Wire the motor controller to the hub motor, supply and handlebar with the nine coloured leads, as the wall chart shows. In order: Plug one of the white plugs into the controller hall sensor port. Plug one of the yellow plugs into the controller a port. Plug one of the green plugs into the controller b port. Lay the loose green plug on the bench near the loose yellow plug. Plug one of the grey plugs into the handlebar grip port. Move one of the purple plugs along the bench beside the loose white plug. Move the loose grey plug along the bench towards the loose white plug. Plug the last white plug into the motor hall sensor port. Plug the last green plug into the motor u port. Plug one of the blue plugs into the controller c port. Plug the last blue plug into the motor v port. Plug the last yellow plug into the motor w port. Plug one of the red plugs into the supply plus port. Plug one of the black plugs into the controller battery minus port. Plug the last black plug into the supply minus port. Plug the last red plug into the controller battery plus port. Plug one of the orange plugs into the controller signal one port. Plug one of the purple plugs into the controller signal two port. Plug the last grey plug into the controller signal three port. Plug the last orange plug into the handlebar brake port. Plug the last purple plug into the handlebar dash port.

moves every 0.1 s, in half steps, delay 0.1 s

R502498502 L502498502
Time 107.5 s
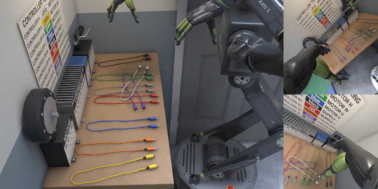C538 R475609518500600499402501517096t515488623i521606624m504606625r487607622l472604602e538577579 L540599447500600501598500483096t515512623i521394624m504394625r487393622l472396602e599585383

Rm500498500
Ri498500500m500481499r500489501l500498501
Ri496500500m500456485r500458494l502476507
Ri495500500m502445462r502437467l506446496
Rm502459456r503450448l507439468
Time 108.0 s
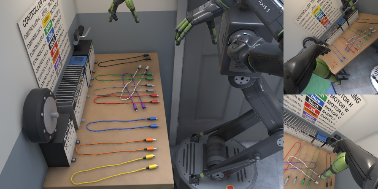C538 R475609517500600499402501518080t515488623i517606624m504561609r488562613l474576609e538577579 L540599447500600501598500483096t515512623i521394624m504394625r487393622l472396602e599585383

Ri498500500m502483469r502477457l505462455
Rl501489465
Rm500499494l500500486
Rt500501500i500499500m500500496r500501495l500501494
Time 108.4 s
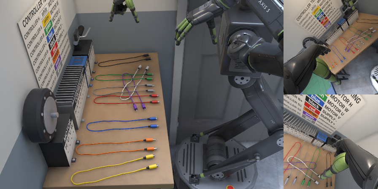C538 R475609517500600499402501518072t515488623i515605624m506544577r490539570l478538563e538577579 L540599447500600501598500483096t515512623i521394624m504394625r487393622l472396602e599585383

Rt500512501i500489501 L482498497
Rt500514501i500488501 L449496489
Rt500513499i500485495 L418498483
Rt500511493i500486488 L400500478
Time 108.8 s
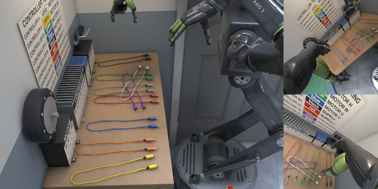C538 R475609517500600499402500518051t515502624i516591624m506544575r490540566l478539560e538577579 L530599444500600501598500482096t515512623i521394624m504394625r487393622l472396602e595583383

Rt500513485i500487483 L400500478
Rt501511485i501490488 L412498480
Rt501511489i501490494 L441498487
Rt501509496i501496499 L476496496
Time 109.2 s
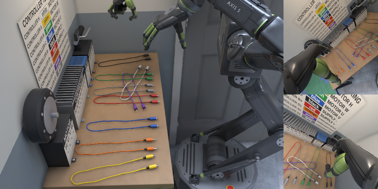C538 R474610518501600499402501518027t516517608i516575608m506544575r490540566l478539560e538577579 L511599440501600501598499482096t515512623i521394624m504394625r487393622l472396602e587578386

Rt500509497i501493498m500500498r500500499l501500498
Rt500503499i500496500m500500499r500500499l501500500
Rr501500500 L504498503
Rm500500501r500500501
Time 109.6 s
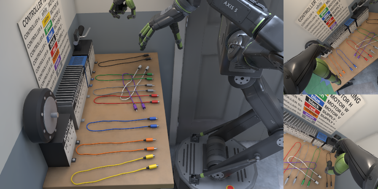C538 R475609518500600499402501518018t516524606i517569607m506544573r490540566l479539560e538577579 L511599440500600501598500482096t515512623i521394624m504394625r487393622l472396602e587578386

Rt500501499i500497499r500500501
R504498503t501509497i502490496m500500498r500500498l500500498 L505496505
Rt500501500i500499500m500500501r500500499l500500499
R506496503t500500501i499503501m500500501
